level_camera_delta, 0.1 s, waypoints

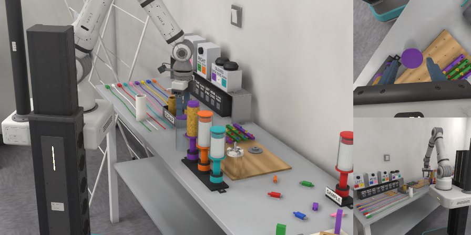R 25 757 2020, 0 100 1, 38 0 93, 60. Base. Camera 919, 0 36 93, 100 0 0

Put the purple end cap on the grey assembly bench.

R503445491500502500500 B500500500
